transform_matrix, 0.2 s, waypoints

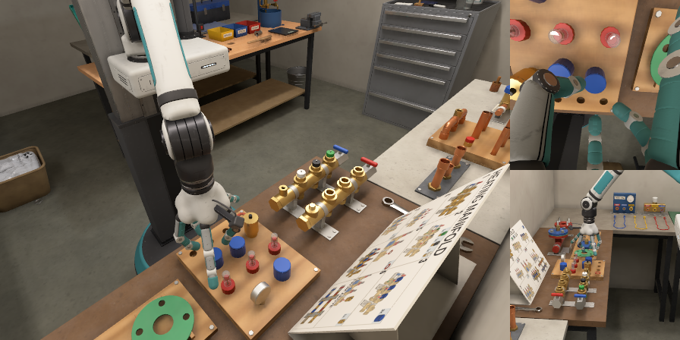R 600 -163 90, 0 0 -100, -72 -69 0, 48, tips 0 -32 147, 112 -36 130, 19 26 147, -19 26 147, -111 -36 131. Base. Camera 997 -326 585, -64 47 -61, 62 78 -5
matrix: 0.694 -0.720 0.001 0.600 -0.720 -0.694 0.003 -0.163 -0.001 -0.003 -1.000 0.090; gripper: 0.048; thumb: 0.000 -0.032 0.147; index: 0.112 -0.036 0.130; middle: 0.019 0.026 0.147; ring: -0.019 0.026 0.147; little: -0.111 -0.036 0.131
base: 0.000 0.000 0.000

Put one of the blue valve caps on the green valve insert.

matrix: 0.694 -0.720 0.001 0.601 -0.720 -0.694 0.004 -0.162 -0.002 -0.003 -1.000 0.069; index: 0.114 -0.037 0.128; little: -0.113 -0.037 0.129
